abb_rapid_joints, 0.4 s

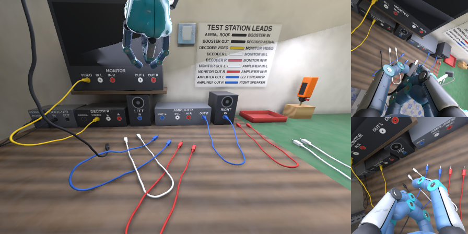R joints 109 28 -79 101 -112 72 80, 478 71 1084, 60 26 -76, -69 -30 -65, 0, tips 0 17 97, 15 0 123, 0 -16 71, -15 0 123. L joints 104 69 -46 120 -87 96 64, 419 186 1259, 63 -15 -76, 74 -17 65, 0, tips 0 -17 97, 10 0 122, 0 16 70, -10 0 122. Torso joints 427. Base. Head 0 20. Camera 170 0 1060, 94 0 -35, 0 -100 0
T_ROB_R: MoveAbsJ [108.8,28.0,-78.8,101.1,-112.0,72.4,79.7], vmax, fine, tool0;
T_ROB_R: g_MoveTo 0.0;
T_ROB_R: Set_thumb [0.0,16.6,96.7];
T_ROB_R: Set_index [15.4,0.0,123.1];
T_ROB_R: Set_middle [0.0,-16.1,70.7];
T_ROB_R: Set_ring [-15.1,0.0,123.1];
T_ROB_L: MoveAbsJ [104.2,69.1,-46.5,119.5,-86.6,96.5,63.9], vmax, fine, tool0;
T_ROB_L: g_MoveTo 0.0;
T_ROB_L: Set_thumb [0.0,-16.9,96.7];
T_ROB_L: Set_index [9.8,0.0,122.3];
T_ROB_L: Set_middle [0.0,16.4,69.9];
T_ROB_L: Set_ring [-10.2,0.0,121.9];
Set_torso [426.8];
Set_base [0.0,0.0,0.0];
Set_head [0.1,20.1];

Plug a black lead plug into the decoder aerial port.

T_ROB_R: Set_thumb [0.0,23.7,85.3];
T_ROB_R: Set_index [15.3,0.0,123.1];
T_ROB_R: Set_middle [0.0,-17.1,78.8];
T_ROB_R: Set_ring [-15.0,0.0,123.1];
T_ROB_L: MoveAbsJ [114.4,62.7,-43.1,103.1,-78.9,101.3,49.9], vmax, fine, tool0;
T_ROB_L: Set_thumb [0.0,-23.2,85.0];
T_ROB_L: Set_index [-7.5,0.0,112.3];
T_ROB_L: Set_middle [0.0,16.9,78.2];
T_ROB_L: Set_ring [7.5,0.0,111.2];
Set_base [0.1,0.0,0.0];
